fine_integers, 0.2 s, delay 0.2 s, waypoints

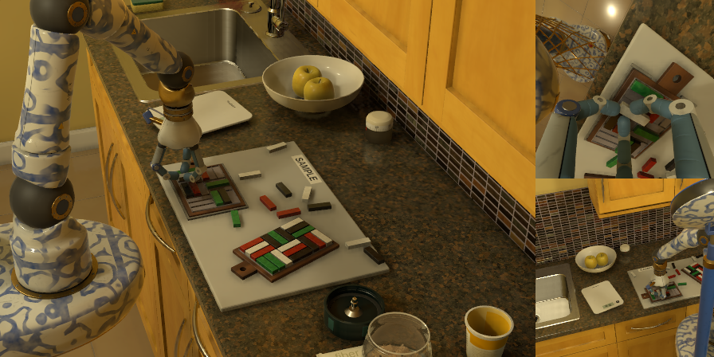R 357 181 37, 0 -1 -100, 100 4 0, 15, tips 0 -16 132, 15 8 133, -13 6 133. Base. Camera 12 -1372 1056, 27 79 -54, 94 -33 -1
35662,18104,3688,21756,22593,-75,1509,0,-1552,13166,1484,790,13289,-1288,619,13257,0,0,0

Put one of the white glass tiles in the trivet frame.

35732,18112,2875,21390,22935,-66,1205,0,-1554,13159,1241,797,13194,-1016,583,13099,8,-14,-1
